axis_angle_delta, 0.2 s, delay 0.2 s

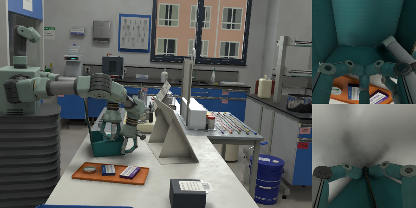R 524 -174 866, -21 2 -98, -96 -16 21, 18, tips 0 -12 133, 16 9 133, -18 10 133. L 458 -176 936, -5 -11 -99, 83 54 -10, 0, tips 0 8 133, 6 -4 133, -7 -3 132. Base. Camera 278 -1675 1389, 25 95 -17, 97 -25 5

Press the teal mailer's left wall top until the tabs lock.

right position: 0.0 0.0 0.0; rotation: 0.16 -0.96 0.21 0.1; gripper: 0.0; thumb: 0.0 1.1 -0.7; index: -1.5 -0.8 -1.1; middle: 1.7 -0.9 -1.2
left position: 0.0 0.0 0.0; rotation: -0.89 0.41 -0.21 0.1; thumb: 0.0 -0.2 -0.1; index: -0.3 0.0 -0.3; middle: 0.3 0.2 -0.2
base: 0.0 0.0 0.0
